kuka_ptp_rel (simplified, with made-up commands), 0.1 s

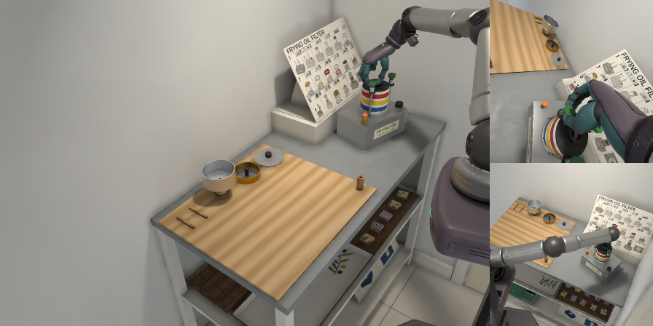R joints 82 66 41 45 0 73 -88, 406 -534 1111, 0 0 -100, 91 41 0, 16, tips 16 30 124, 23 61 124, 5 63 124, -10 40 63, -21 39 57. Torso joints 835. Base. Camera 198 854 1769, 39 -71 -59, -90 -42 -8

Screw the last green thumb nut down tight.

PTP_REL {A1 1.05, A2 -1.74, A3 -0.44, A4 3.62, A5 0.78, A6 -4.28, A7 2.82}
GRIP(1.6)
SET_thumb({thumb_x 0.0, thumb_y 3.5, thumb_z -3.1})
SET_index({index_x -1.0, index_y -2.0, index_z -1.0})
SET_middle({middle_x -0.8, middle_y -1.9, middle_z -1.0})
